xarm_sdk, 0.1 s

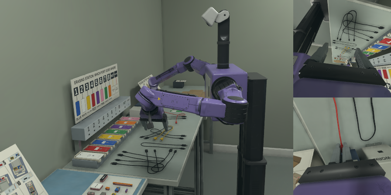R 466 -621 51, 0 0 -100, 21 98 0, 10. L 398 330 241, -12 -56 -82, 98 -20 0, 84. Base. Camera 316 1574 691, 9 -97 -24, -100 -8 -5
right.set_servo_cartesian([465.6, -621.4, 50.5, 179.7, -0.1, 167.9])
right.set_gripper_position(88)
left.set_servo_cartesian([397.6, 329.6, 240.8, 179.9, 35.1, 78.1])
left.set_gripper_position(760)
base.move(0.0, 0.0, 0.0)

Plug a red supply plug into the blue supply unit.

right.set_servo_cartesian([476.3, -623.4, 51.4, 179.8, -0.1, 167.6])
right.set_gripper_position(0)
left.set_servo_cartesian([397.9, 329.8, 240.6, 179.9, 35.1, 78.1])
base.move(-0.1, 0.0, 0.0)
